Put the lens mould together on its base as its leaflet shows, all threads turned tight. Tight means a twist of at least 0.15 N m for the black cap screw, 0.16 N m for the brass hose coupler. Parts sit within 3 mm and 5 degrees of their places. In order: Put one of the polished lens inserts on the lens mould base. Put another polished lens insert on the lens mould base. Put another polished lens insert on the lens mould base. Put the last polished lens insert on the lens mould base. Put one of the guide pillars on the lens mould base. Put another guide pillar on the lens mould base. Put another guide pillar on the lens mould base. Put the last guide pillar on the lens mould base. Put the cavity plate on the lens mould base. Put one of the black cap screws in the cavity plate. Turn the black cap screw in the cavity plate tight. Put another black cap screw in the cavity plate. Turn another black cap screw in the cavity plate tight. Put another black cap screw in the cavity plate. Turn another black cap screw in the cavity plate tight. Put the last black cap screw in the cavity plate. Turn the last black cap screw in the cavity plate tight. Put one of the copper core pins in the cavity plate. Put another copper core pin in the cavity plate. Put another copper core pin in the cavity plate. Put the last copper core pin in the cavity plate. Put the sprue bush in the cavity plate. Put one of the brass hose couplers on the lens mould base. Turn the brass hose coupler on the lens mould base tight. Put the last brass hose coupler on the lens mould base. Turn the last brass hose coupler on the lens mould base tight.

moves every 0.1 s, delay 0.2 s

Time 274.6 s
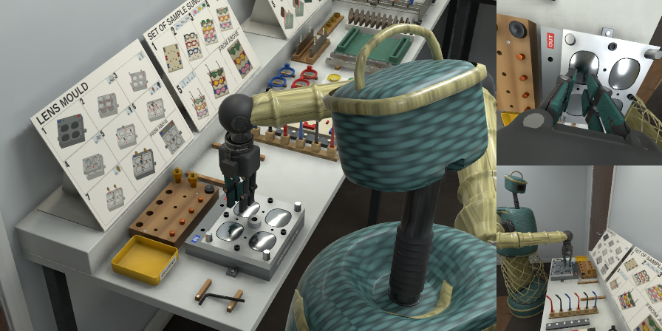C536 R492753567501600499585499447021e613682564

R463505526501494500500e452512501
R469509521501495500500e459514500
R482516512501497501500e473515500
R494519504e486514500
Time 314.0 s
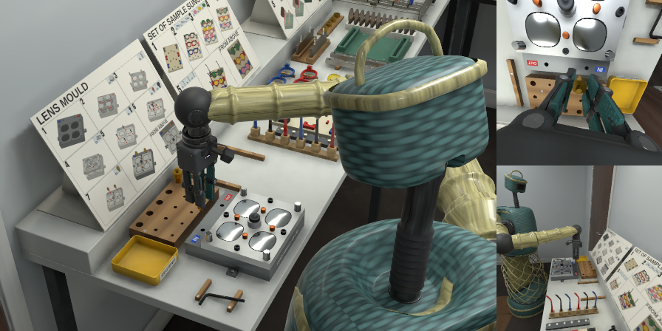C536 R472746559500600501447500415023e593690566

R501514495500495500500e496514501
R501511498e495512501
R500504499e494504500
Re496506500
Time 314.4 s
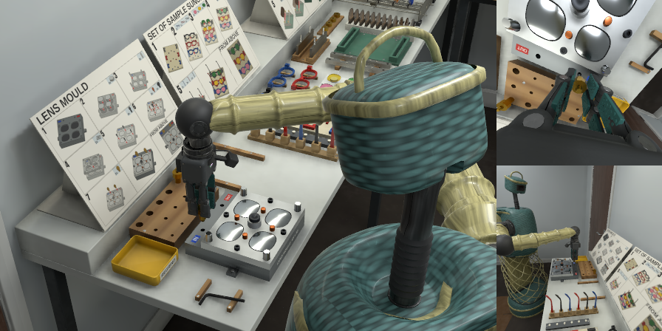C536 R473751555500600500471500404023e594692566

hold
hold
hold
hold
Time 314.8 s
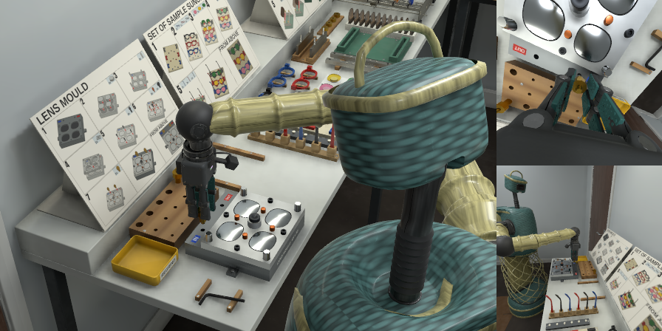C536 R472751555500600500471500404023e594693566

R499505499
R499510499
R499511499
R500509499
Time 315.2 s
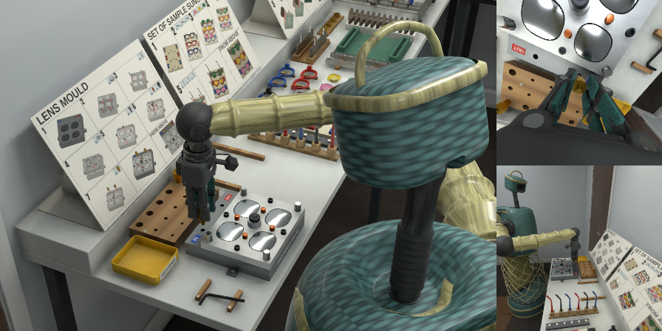C536 R472753555500600500471500404023e593693566

R501509499
R501508499
R500505499
hold
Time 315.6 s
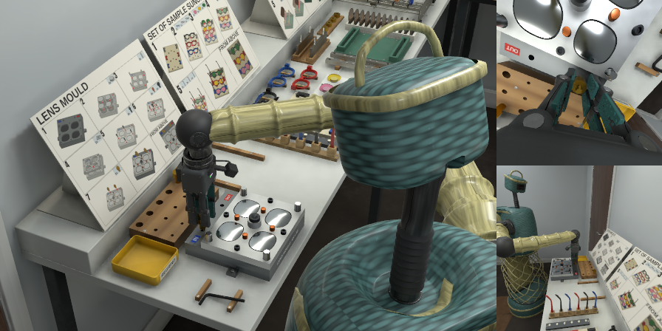C536 R472757556500600500471500404023e593694566

hold
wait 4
R500500499500503500500
R500500499501521500500e496507500
R500500499501541500500e496507500
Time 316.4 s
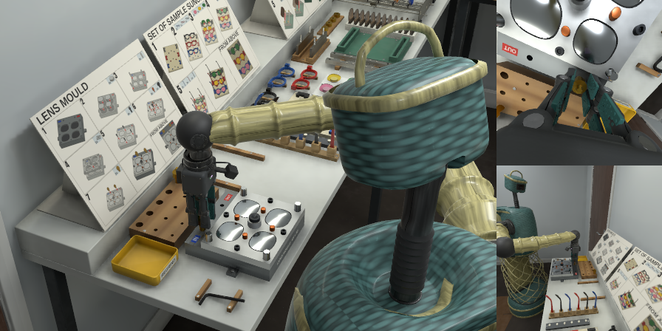C536 R472758555500600500471500404023e593695566

R500500499500551500500e495506500
R500500499501552500500
R500500499501552500500e494502499
R500500499501552500500e494505500
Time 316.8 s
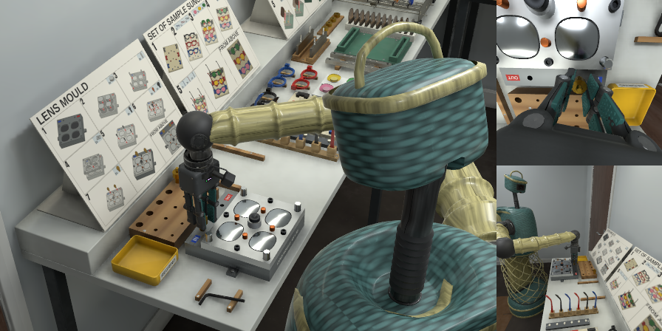C536 R472758555500600499428500431023e593696566

R500500499500552500500e495505500
R500500499500552500500e494503500
R500500499501552499500
R500500499500552499500e493502499
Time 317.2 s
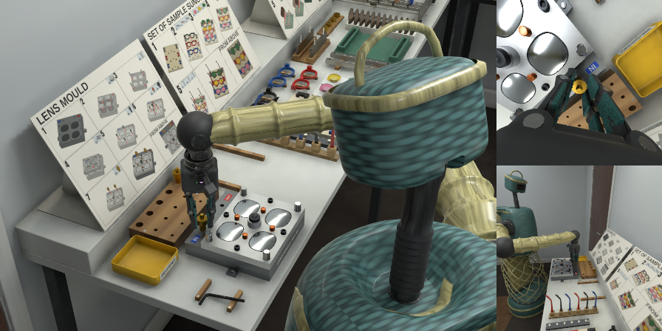C536 R472758555500600500400500501023e594695566

R500500499500552500500e494505500
R500500499500552500500e494505500
R500500499500552499500e494503500
R500500499500552499500
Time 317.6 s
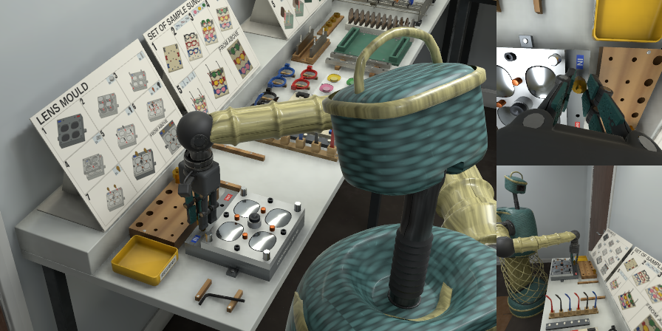C536 R472758555500600500429500571023e594694566

R500500499500552499500e495502500
R500501499500552500500e495505500
R500501499500552500500e495504500
R500501499500552499500e494503500
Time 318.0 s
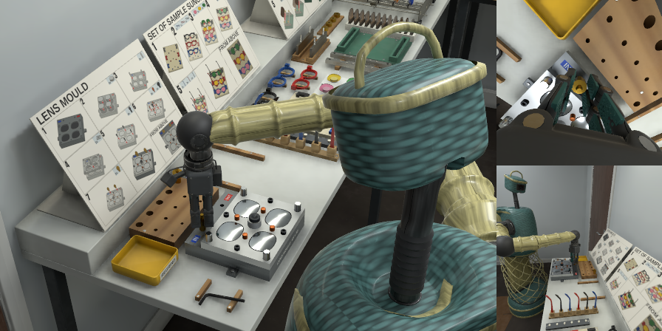C536 R472758555500600500499500600023e593693566

R500501499500552499500e494503500
R500501499501552500500e495503500
R500501499501552500500
R500501499500552499500e493502499
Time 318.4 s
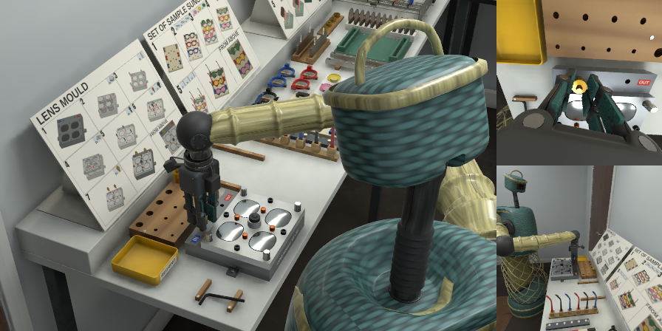C536 R472758555500600500570500572023e593693566

R500501499500552499500e495506500
R500501499500552499500
R500501499501552500500e494501500
R500501499501552499500e495505500
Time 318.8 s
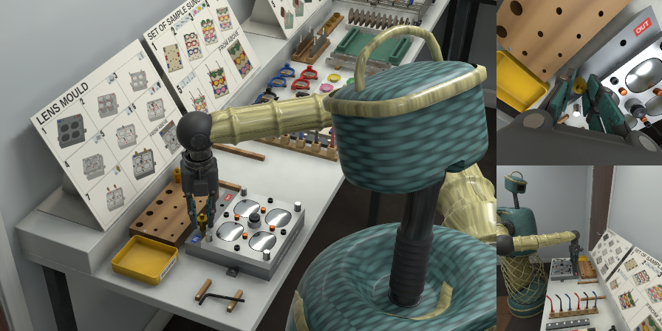C536 R472758555500600500600500502023e593692566

R500501499500552499500
R500501499500537500500e495503500
R500501499500516500500
hold
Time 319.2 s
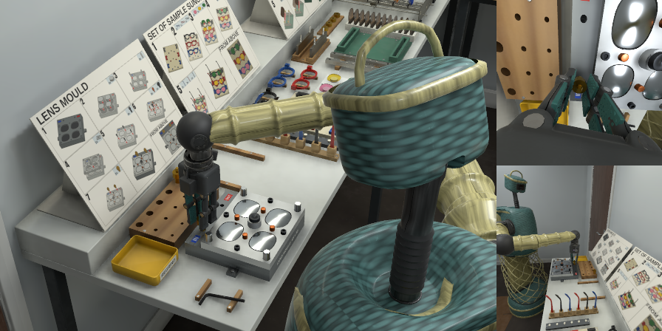C536 R472758555500600500573500431023e593690566

hold
R500501499500500500512
hold
hold
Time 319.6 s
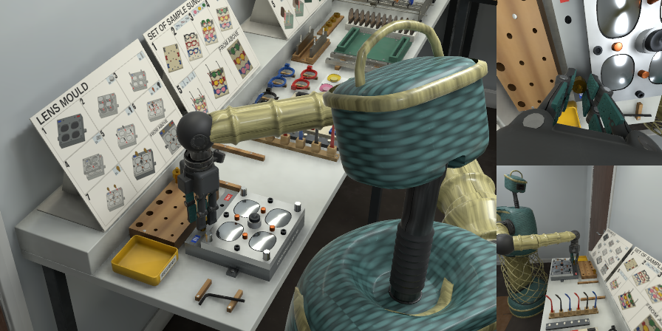C536 R472758555500600500562500422023e593690566

hold
R500499498500493500500
R500500499500474500500e495506500
R500500499500457500500e494508500
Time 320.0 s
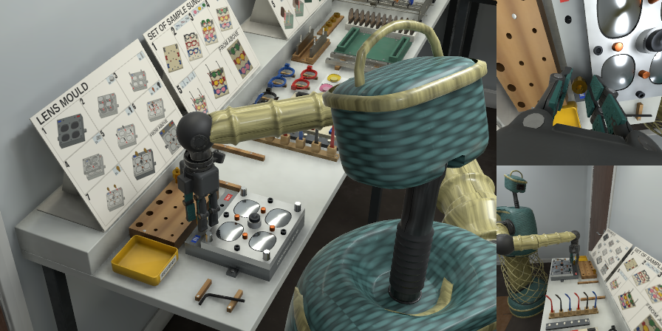C536 R472758556500600500562500422035e593690566

R501500499500450500500e493508500
R500500499500448500500e493506500
R500501498500448500500e493506500
R500501499500448500500e494507500
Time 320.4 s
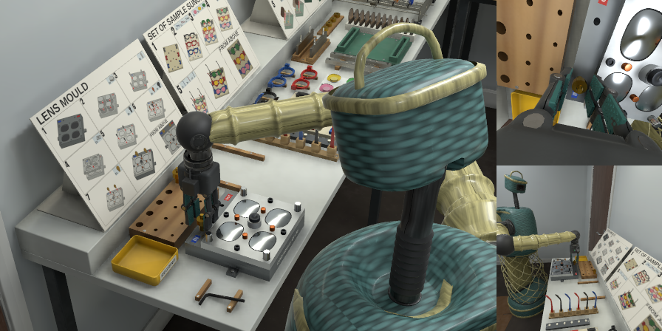C536 R472758556500600500594500465035e593691566

R501500499500448500500e494507500
R501500499500449500500e494507500
R500500499500449500500e494507500
R500500499500448500500e494507500
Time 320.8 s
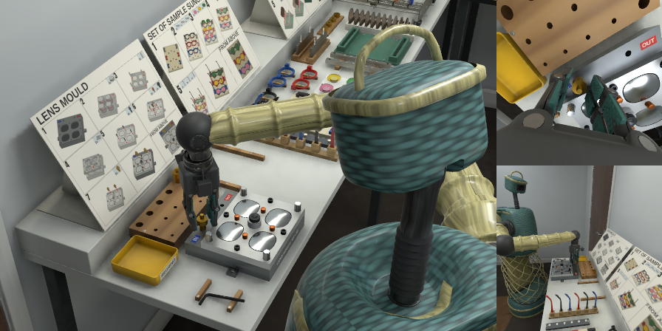C536 R472758555501600500591500541035e593692566

R500500499500448500500e495508501
R500500499500448501500e495508500
R500501498500448500500e495505500
R501502498500449500500e494508500
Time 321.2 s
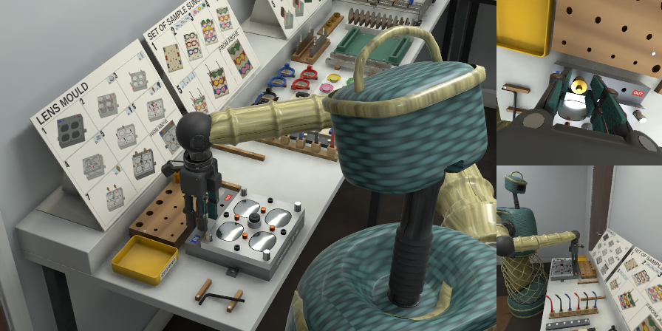C536 R472758556501600500537500593035e593693566

R500498499500449500500e494505500
R501502498499448500500e494508500
R500500499500448500500e494507500
R500500500500448500500e494506500
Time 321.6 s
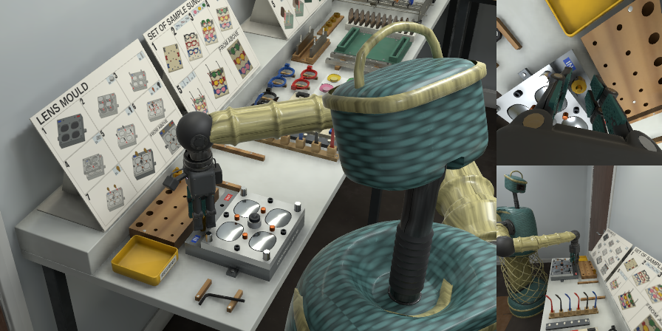C536 R472758555500600500462500592035e593694566

R500500499500448500500e494507500
R500500499500449500500
R500500499500449500500e495506500
R500500499500448500500e494508500
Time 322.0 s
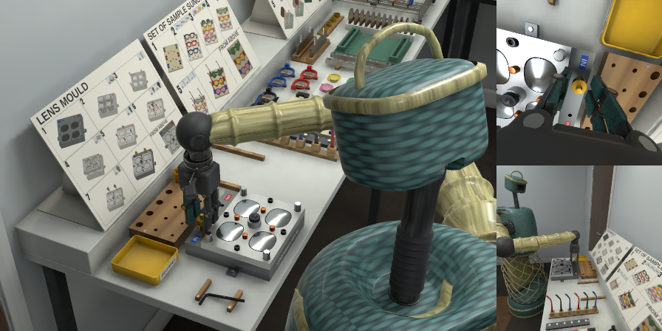C536 R472758555500600500408500539035e593695566

R501501498500448500500e495508500
R500500499500448500500e496506500
R500500499499448500500
R500500499499449500500e496504500
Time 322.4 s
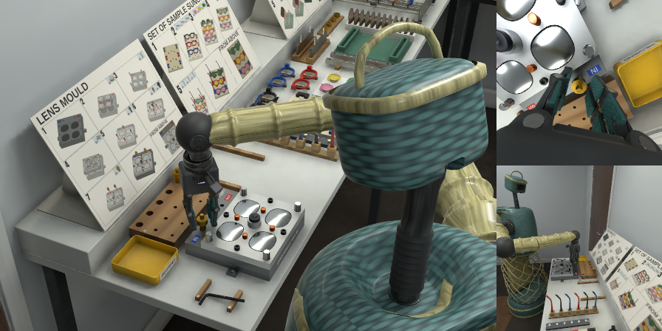C536 R472758555501600500407501463035e593695566

R500500499500451500500e495507500
R501500499500468500500
R500500499500488500500
hold
